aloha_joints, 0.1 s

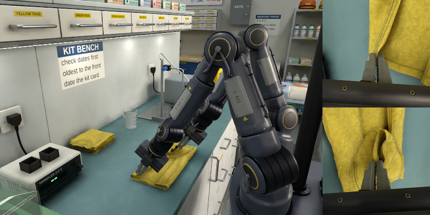R joints -43 34 -15 129 -96 24 27, 425 -60 50, 55 1 -84, 84 3 55, 2. L joints -44 41 -45 123 -27 -5 -53, 493 170 33, 54 2 -84, -84 -2 -54, 2. Torso joints 528. Base. Camera 58 833 567, 44 -84 -33, -89 -46 1
[-0.774, 0.711, -0.793, 2.143, -0.466, -0.085, -0.922, 0.02, -0.759, 0.585, -0.258, 2.252, -1.673, 0.416, 0.464, 0.02, 0.528, 0.000, 0.000, 0.000]

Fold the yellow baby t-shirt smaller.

[-0.801, 0.740, -0.828, 2.169, -0.446, -0.151, -0.919, 0.00, -0.757, 0.618, -0.243, 2.294, -1.862, 0.450, 0.677, 0.00, 0.528, 0.000, 0.000, 0.000]
